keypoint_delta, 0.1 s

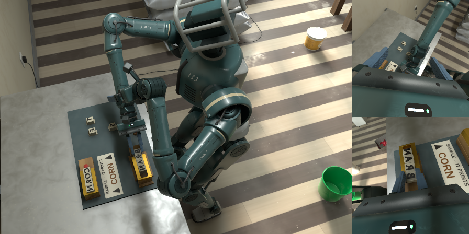R -153 1157 726, 23 63 -74, -95 -1 -31, 27. L -176 881 794, -54 66 52, 77 13 63, 110. Base. Camera 1231, 0 79 61, 100 0 0

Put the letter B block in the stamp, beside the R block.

R504500488475500492526500509 B500500500
